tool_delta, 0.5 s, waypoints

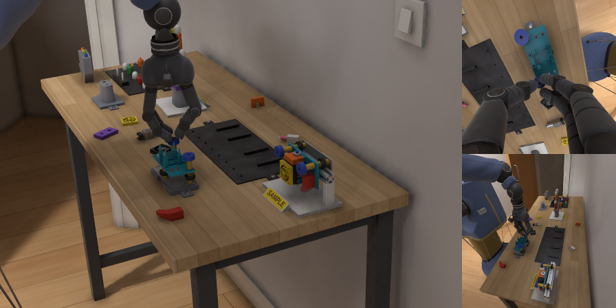R -160 660 1544, 0 100 1, -100 0 -1, 3, tips 0 -14 176, 15 12 177, -15 12 178. Base. Camera 759, -2 42 91, 100 5 0

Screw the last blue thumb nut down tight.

R503501503500501613501t500500501i500502502m500500501 B500500500
